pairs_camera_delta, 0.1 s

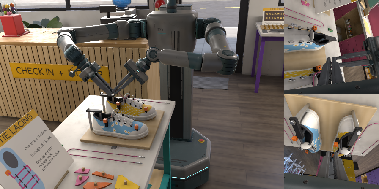R -159 -12 1371, 68 72 16, 26 -44 86, 12. L -131 -18 1356, -73 67 16, -69 -71 -15, 5. Base. Camera 1574, -6 -90 -43

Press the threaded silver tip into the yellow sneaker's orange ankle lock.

R: position x=-20 y=-21 z=+12 | L: position x=+0 y=+0 z=+0 rotation rx=-0.1 ry=+0.1 rz=-0.2 grip=-5 | base forward=+0 left=+0 turn_left=+0.0
